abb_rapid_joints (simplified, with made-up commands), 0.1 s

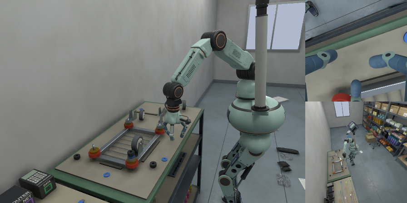R joints -56 49 80 -7 48 23, 315 499 68, -1 0 -100, 79 62 -1, 52, tips 0 -42 144, 26 15 133, -26 15 133. Torso joints 301. Base. Camera 23 1389 607, 39 -86 -34, -92 -40 -4
MoveAbsJ [-56.4,49.3,80.1,-6.5,47.8,22.7], v10, fine, tool0;
g_MoveTo 52.4;
Set_thumb [0.0,-42.2,144.2];
Set_index [26.4,15.4,133.3];
Set_middle [-26.1,14.7,133.1];
Set_torso [301.1];
Set_base [0.0,0.0,0.0];

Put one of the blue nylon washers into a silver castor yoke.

MoveAbsJ [-56.3,49.3,80.1,-6.5,47.8,22.6], v10, fine, tool0;
g_MoveTo 42.8;
Set_thumb [0.0,-30.2,132.1];
Set_index [24.9,14.1,132.7];
Set_middle [-24.1,13.7,132.1];
Set_base [0.1,0.2,0.0];
